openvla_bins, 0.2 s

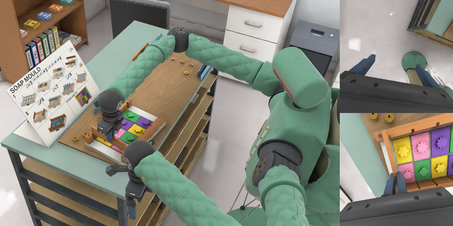R -243 101 1610, -10 70 71, 52 -57 63, 7. L -91 269 1210, -4 73 68, 32 -64 70, 110. Base. Camera 1289, 5 -73 -68

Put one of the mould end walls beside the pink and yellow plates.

128 129 130 128 128 128 1 128 128 128 128 128 128 255 128 128 128
